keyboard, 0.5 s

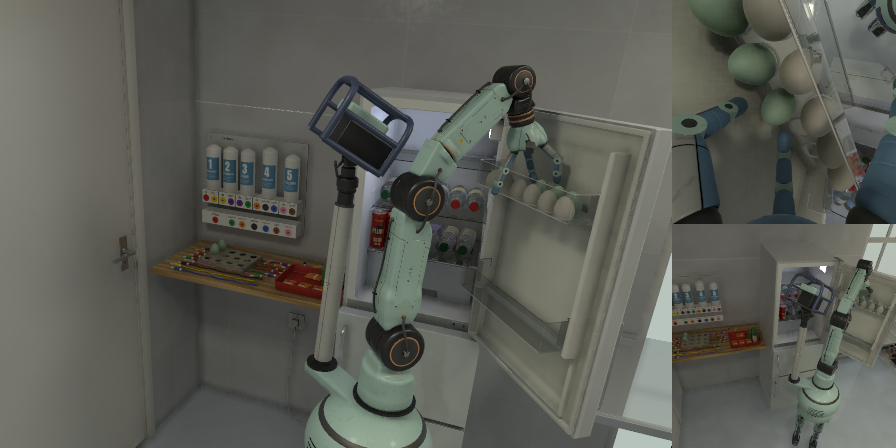R 516 244 1218, 40 91 6, -68 25 69, 106, tips 0 -54 146, 97 56 127, -15 9 147. Base. Camera 925, 2 31 95, 100 -7 0

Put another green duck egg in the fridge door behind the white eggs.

> a29 r69 s8 i4 l14
